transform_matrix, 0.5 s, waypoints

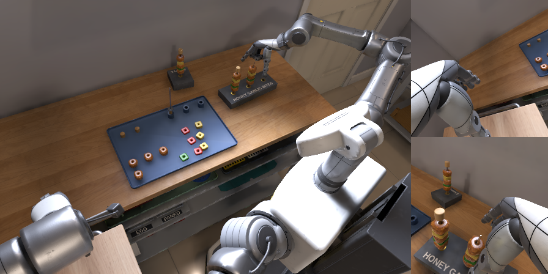R 566 -371 150, 2 35 -94, 100 -5 0, 73, tips 9 -10 133, 16 112 134, 6 47 80, -10 43 71. L 360 504 324, 0 0 -100, -100 0 0, 104, tips 9 10 133, 25 -112 135, 6 -113 135, -11 -113 131. Camera 33 485 967, 39 -45 -80, -69 -72 6
right matrix: 0.052 0.999 0.018 0.566 0.936 -0.055 0.347 -0.371 0.347 -0.001 -0.938 0.150; gripper: 0.073; thumb: 0.009 -0.010 0.133; index: 0.016 0.112 0.134; middle: 0.006 0.047 0.080; ring: -0.010 0.043 0.071
left matrix: 0.000 -1.000 -0.002 0.360 -1.000 0.000 0.000 0.504 0.000 0.002 -1.000 0.324; gripper: 0.104; thumb: 0.009 0.010 0.133; index: 0.025 -0.112 0.135; middle: 0.006 -0.113 0.135; ring: -0.011 -0.113 0.131

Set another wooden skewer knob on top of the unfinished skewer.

right matrix: 0.052 0.998 0.021 0.571 0.944 -0.056 0.325 -0.321 0.326 0.003 -0.945 0.203; gripper: 0.044; thumb: 0.013 0.011 0.130; index: 0.017 0.092 0.133
left matrix: 0.000 -1.000 -0.003 0.359 -1.000 0.000 -0.001 0.504 0.001 0.003 -1.000 0.324
